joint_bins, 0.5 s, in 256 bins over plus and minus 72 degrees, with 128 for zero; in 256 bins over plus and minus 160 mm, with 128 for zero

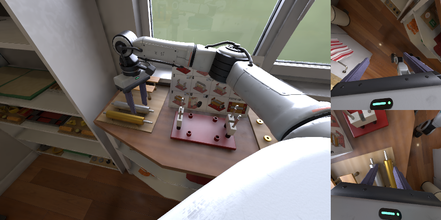R joints 88 24 -83 73 -94 96 26, 552 -143 976, -1 0 -100, -37 93 0, 56. L joints 140 72 -126 119 108 -95 51, 360 340 1063, 0 0 -100, 13 -99 0, 128. Torso joints 390. Head -30 45. Camera 140 -41 1361, 61 -35 -71, -50 -87 0

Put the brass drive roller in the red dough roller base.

125 101 124 90 125 120 80 112 128 128 128 128 128 128 128 255 128 128 128
